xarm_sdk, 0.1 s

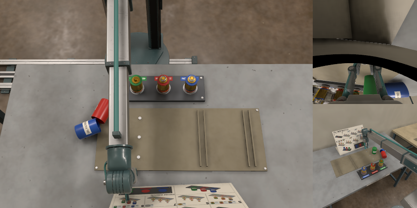R 912 46 14, -33 3 -94, 16 -98 -9, 23. Base. Camera 1167 167 1167, -42 -2 -91, 0 100 -2
arm.set_servo_cartesian([911.7, 46.1, 14.3, -174.9, 18.5, 10.8])
arm.set_gripper_position(206)
base.move(0.0, 0.0, 0.0)

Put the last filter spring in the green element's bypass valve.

arm.set_servo_cartesian([911.8, 45.9, 14.5, -174.9, 18.5, 10.9])
arm.set_gripper_position(150)
